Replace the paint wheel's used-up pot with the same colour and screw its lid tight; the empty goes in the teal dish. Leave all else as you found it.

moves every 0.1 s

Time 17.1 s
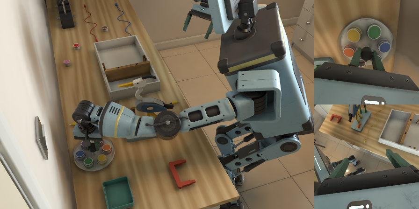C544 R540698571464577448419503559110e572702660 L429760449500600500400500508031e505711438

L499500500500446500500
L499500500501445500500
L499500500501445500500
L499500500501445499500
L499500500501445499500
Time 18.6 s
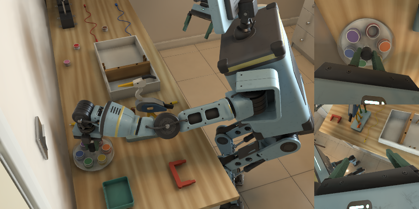C544 R540698571464577448419503559110e572702660 L428760449500600500599500488031e505714442

L501500499500445500500e500502498
L501500499500445499500
L501500499500446499500
L501500499500446499500
L501500499501449499500
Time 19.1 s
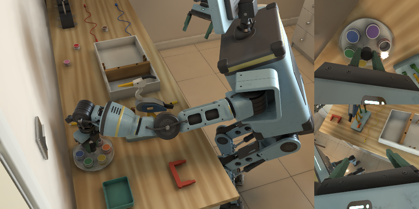C544 R540698571464577448419503559110e572702660 L428760449500600500561500579031e505715443

L501500499501468499500
hold
L501500499500498499500
hold
hold
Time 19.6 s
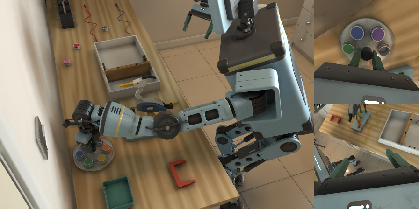C544 R540698571464577448419503559110e572702660 L428760449500600500535500593031e505715444

L501500499501501500511
hold
L501500500
hold
L500500501500504500500
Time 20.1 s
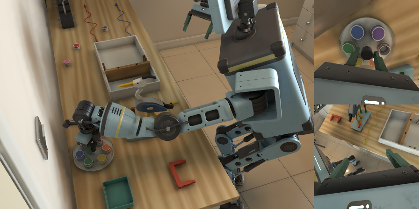C544 R540698571464577448419503559110e572702660 L429760449500600501537499593042e505716443

L500500500499523500500
L500500500499544500500
L500500500500553500500
L500500500500555500500
L500500500500555500500
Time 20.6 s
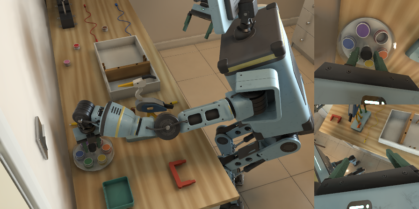C544 R540698571464577448419503559110e572702660 L429760449500600500594500534042e505715442

L500500500500555500500e500495495
L500500499500555500500
L500500499500555500500
L500500500500555500500
L500500501500555500500
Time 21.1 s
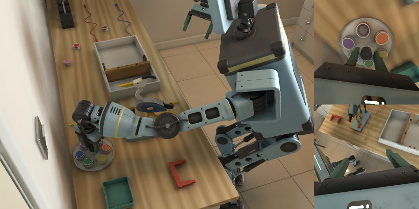C544 R540698571464577448419503559110e572702660 L429760449500600500577500437042e505713441

L500500500500555500500
L500500500500555500500
L500500500500555500500
L500500500500555500500
L500500500500555501500
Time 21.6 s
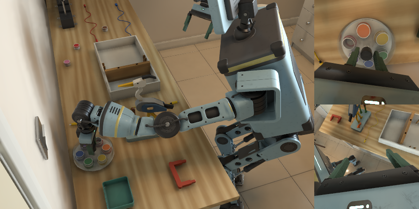C544 R540698571464577448419503559110e572702660 L429760449500600500485500401042e505712440

L500500500500555501500e501496494
L500500500500555500500
L500499500500555500500
L500501501500556500500
L500500500500555500500
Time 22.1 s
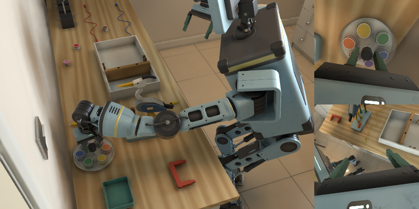C544 R540698571464577448419503559110e572702660 L429760449500600500407501463042e505711439

L500500500500555500500
L500500500500555501500
L500500500500555501500
L500500500500555501500
L500500500500555500500
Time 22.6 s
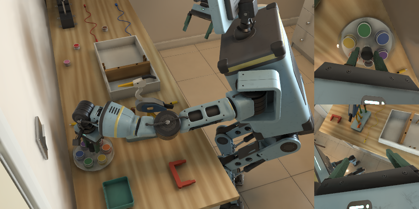C544 R540698571464577448419503559110e572702660 L429760449500600501421500561042e505710438

L500500500499555500500
L500500500500555501500
L500500500500552500500
L500500500500533500500e499495499
hold
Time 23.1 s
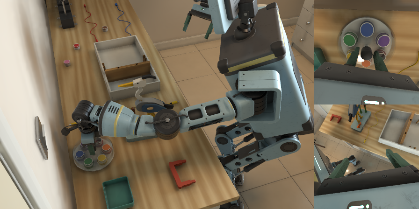C544 R540698571464577448419503559110e572702660 L429760449500600500490500599042e505709438

hold
L500500500500500500460
L500500500500500500460
L500500500500500500460
hold
L500500500500500500460
L500500500
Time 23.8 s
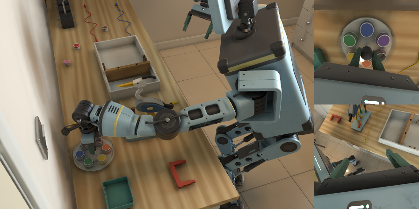C544 R540698571464577448419503559110e572702660 L429760449500600500490500599031e505709438

L500500500500496500500
L500500500500477500500
L500500500500456500500
L500500500500447500500
L500500499500446500500
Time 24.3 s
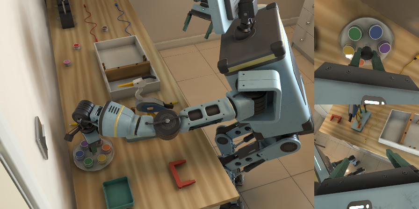C544 R540698571464577448419503559110e572702660 L429760449500600500440500580031e505709438

L500500499500445500500
L500500499501445499500
L500500499501445499500
L500500499500445500500
L501500499500445499500e500499499
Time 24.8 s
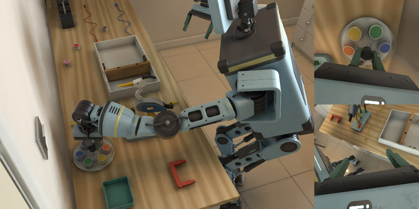C544 R540698571464577448419503559110e572702660 L428760449500600501400500499031e505711439

L501500499500445499500
L501500499500445499500
L501500499500445499500
L501500499501446499500
L501500499501446499500
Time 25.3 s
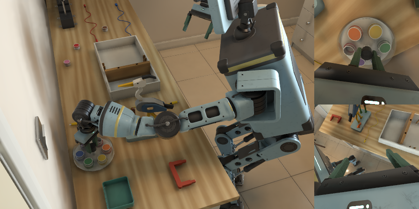C544 R540698571464577448419503559110e572702660 L428760449499600500459499409031e505712439

L501500499501445499500
L501500500501445499500
L501500500501445499500
L501500500502445500500e500501498
L501500500501445500500
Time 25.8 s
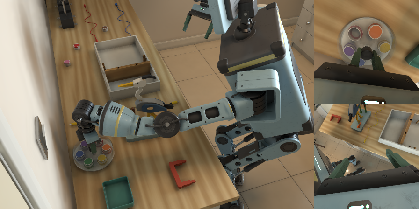C544 R539698571464577448419503559110e572702660 L428760449500600499549499413031e505712441

L501500500501446500500
L500500500501446500500
L500500500501445501500
L500500500501445501500
L500500500500446500500
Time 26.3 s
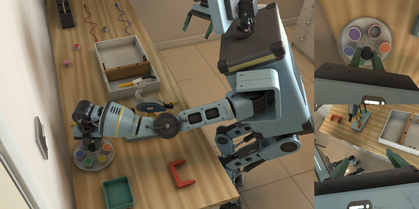C544 R539698571464577448419503559110e572702660 L429760449501600500600499508031e505714442

L500500500500446500500
L500500500500445500500e500501499
L499500500500445500500
L499500500500449500500
L499500500500468500500
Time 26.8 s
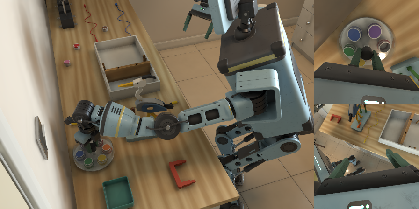C544 R540698571464577448419503559110e572702660 L429760449500600500546500589031e505715443

hold
hold
L499500500500500500500
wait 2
L500500500500500500500
hold
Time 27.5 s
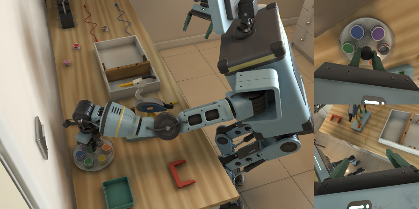C544 R540698571464577448419503559110e572702660 L429760449500600500536500593031e505716443

hold
hold
L500500500500500500512
hold
hold
hold
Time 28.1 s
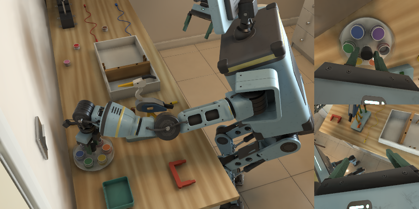C544 R540698571464577448419503559110e572702660 L429760449500600500536500593043e505716443

L500500500500502500500
L499500500500519500500
L499500500500540500500
L500500500500551500500
L501500500500554500500
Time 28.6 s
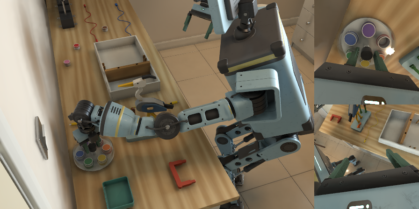C544 R540698571464577448419503559110e572702660 L429760449501600500582499557043e505715443

L500500500500554501500
L500500500500554501500
L500500500500554500500
L500500500500554500500
L500500500500553500500
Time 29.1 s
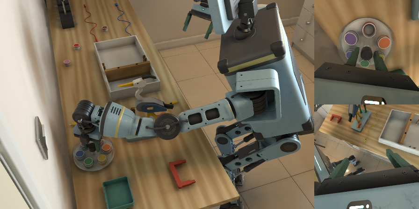C544 R540698571464577448419503559110e572702660 L429760449500600500592500460043e505714441

L500500500500553500500e500495496
L500499500500554500500
L500500499500554500500
L500500500500554500500
L500500500500554501500
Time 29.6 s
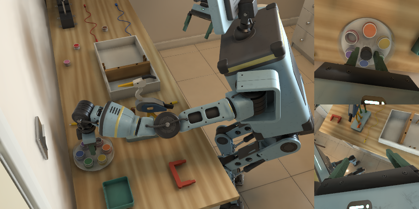C544 R540698571464577448419503559110e572702660 L429760449500600500515500401043e505712440

L500500501500554501500
L500500500500553500500
L500499500500554500500
L500500500500554500500
L500501500500554501500
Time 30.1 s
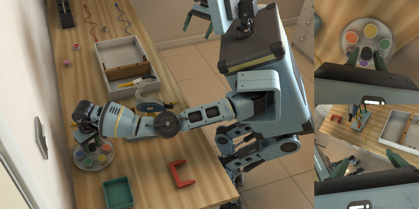C544 R540698571464577448419503559110e572702660 L429760449500600501424501435043e505711439

L500500500500553501500e499496497
L500500500499554500500
L500500500499554500500
L500501500500554500500
L500499499500554501500
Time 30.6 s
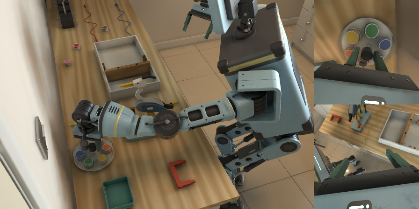C544 R540698571464577448419503559110e572702660 L429760449501600500405500530043e505710439

L500499500500554501500
L500500500500554500500
L500500501500554500500
L500500501500552500500
L500501500500535500500
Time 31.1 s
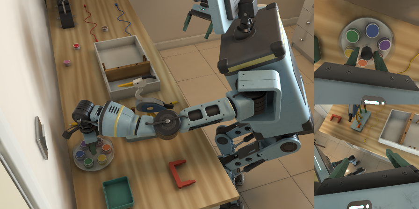C544 R540698571464577448419503559110e572702660 L429760449500600500465500594043e505710438

L500500500500514500500
L500500500500503500500
L500500500500500500460
L500500500500500500460
L500500500500500500460
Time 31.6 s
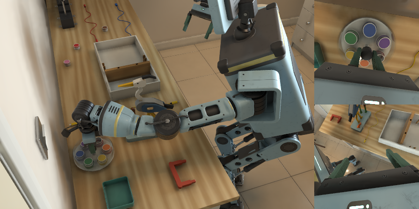C544 R540698571464577448419503559110e572702660 L429760449500600500477500597031e505709438

L500500500500500500490
L500500500500498500490
L500500500500482500490e500497498
L500500500500460500500
L500500500500449500500
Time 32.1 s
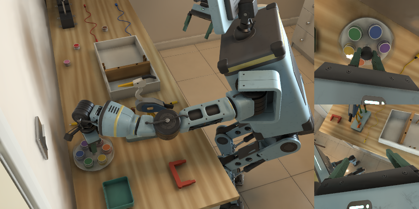C544 R540698571464577448419503559110e572702660 L429760449500600500441500581031e505709438

L500500500500447500500
L500500499500447500500
L500500499500447500500
L500500499501446500500
L500500500501446500500
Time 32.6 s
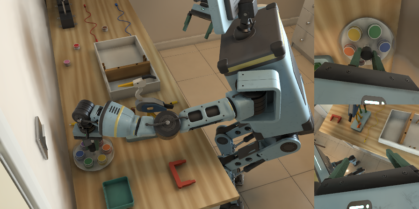C544 R540698571464577448419503559110e572702660 L429759449500600500400500493031e505711438

L500500500500447499500
L500500499500447499500e500498502
L501500499500447499500
L501500499501446499500
L501500499501446499500
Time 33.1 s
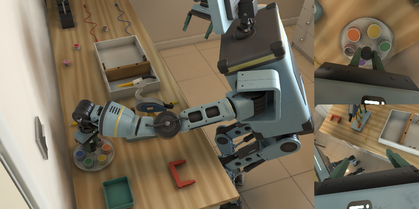C544 R540698571464577448419503559110e572702660 L429759449500600500444500417031e505711439

L501500500501446499500
L501500500501447499500
L501500500501447499500
L501500500501447499500
L501500500501447500500
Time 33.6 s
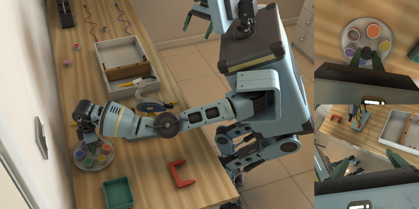C544 R539698571464577448419503559110e572702660 L429759449500600500549500413031e505713440

L501500500501446500500e500500498
L500500500501446500500
L500500500501447500500
L500500500501447500500
L500500500501446500500
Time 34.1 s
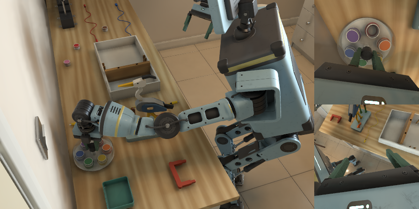C544 R540698571464577448419503559110e572702660 L429759449500600500600500496031e505713441

L500500500501446500500
L500500500500447500500
L500500500500447500500
L500500500500447500500
L500500500500448500500
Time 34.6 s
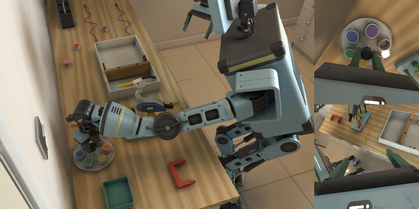C544 R540698571464577448419503559110e572702660 L429759449500600500557500582031e505715443

L500498500500464500500
L500496500
L500496500500498500500e500496497
L500497500
hold
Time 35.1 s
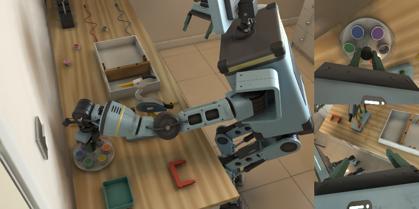C544 R540698571464577448419503559110e572702660 L429758449500600500538500593031e505715443

hold
L500493500
L500486500
L501476500
L504471499500501500500
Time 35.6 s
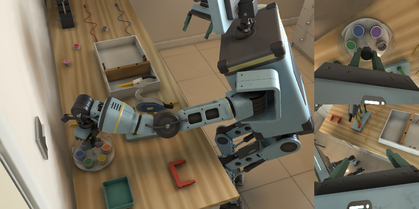C544 R540698571464577448419503559110e572702660 L429751449500600500538500592031e504712443

L514474498500505500500
L526484496500510500500
L535493494500513500500e519520457
L541500493500515500500e523513449
L547503493501517499500e528510449
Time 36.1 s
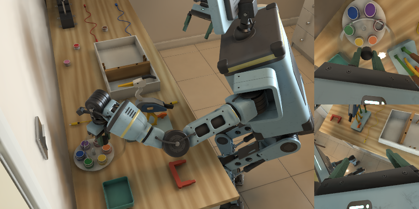C544 R540698571464577448419503559110e572702660 L446745446499600500557501582031e512719425

L550504494501518498500e530506453
L552504493500519499500e532500454
L553504493500520499500e535490453
L550504493500519499500e535480456
L547507494501517499500e534481463
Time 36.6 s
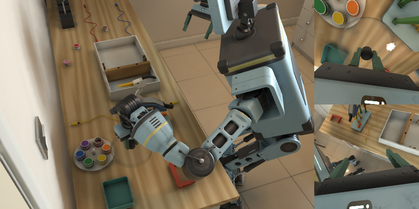C544 R540698571464577448419503559110e572702660 L473747443499600499582501557031e530716400

L535513496501513499500e528492475
L520522498501508499500e517498487
L508525499e510503494
L503525500e506506497
L501520500500500500500e503505499
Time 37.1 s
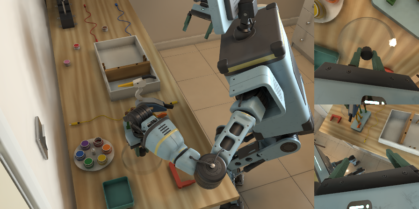C544 R539698571464577448419503559110e572702660 L481758442500600501587500549031e539715393

L500514500
L499508500
L500506500
L500503500
hold
hold
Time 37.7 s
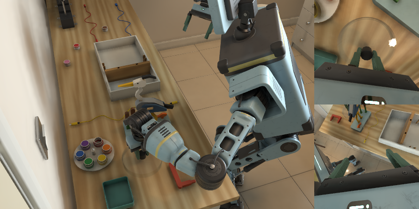C544 R540698571464577448419503559110e572702660 L481762442500600501587500549031e540716393

L500501500500500500519
hold
hold
hold
L500498500
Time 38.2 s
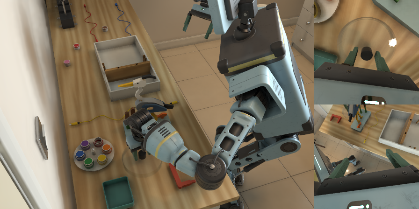C544 R540698571464577448419503559110e572702660 L481763442500600501587500549050e540717393

L500494500
L499488501
L493482503502500501500
L485480505505501503500
L473484508509501505500
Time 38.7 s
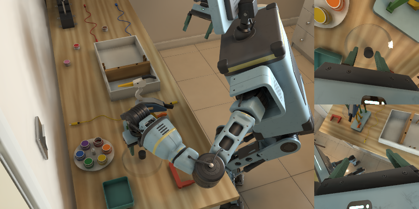C544 R540698571464577448419503559110e572702660 L476755443497600506588500548050e538716394

L463489512513501507500
L456492515516501508500
L454494515517502509500
L453494515516502509500e485505515
L453494515516501509500
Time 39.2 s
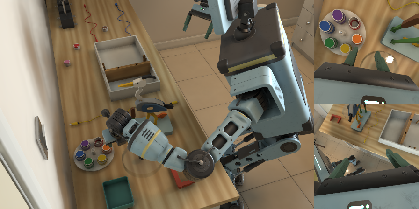C544 R540698571464577448419503559110e572702660 L452751451483592534589499546050e530719401

L455493514516501509500
L460494513514501508500
L470495510510501506500
L481497506507500504500
L491499503
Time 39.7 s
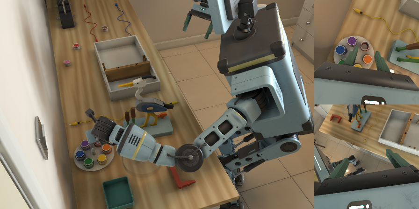C544 R540698571464577448419503559110e572702660 L435748456475581552590499544050e523722410

L498500500501500501500
L500500500
hold
L500501501
L498504504
L496508509
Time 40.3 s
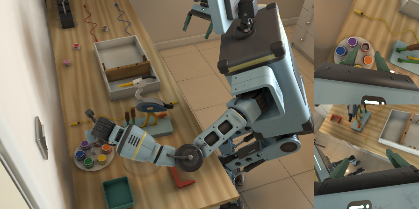C544 R540698571464577448419503559110e572702660 L435749457474581553590500544050e522722411

L493514514
L491519516
L492521514
L495521509500500501500
L498519505
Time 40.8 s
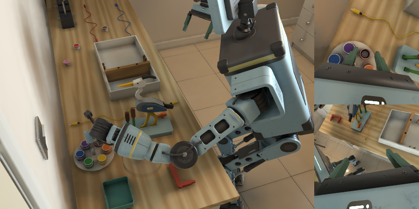C544 R540698571464577448419503559110e572702660 L431759464474581553590500544050e519726416

L499516501
L499510500
L500506500
hold
L500501499
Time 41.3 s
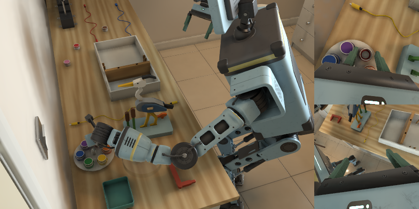C544 R540698571464577448419503559110e572702660 L431764464474581553590501544050e520728417

L500500500500500500482
L500500500
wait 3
L500500500500500500497
hold
hold
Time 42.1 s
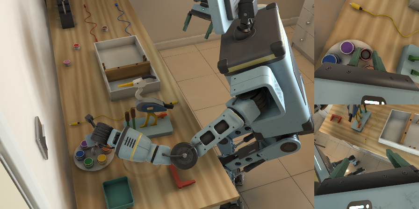C544 R540698571464577448419503559110e572702660 L431764464474581553590501544035e520728417

L500494500
L500488500
L501478498
L503472495500499500500
L506468486500496500500e505485484
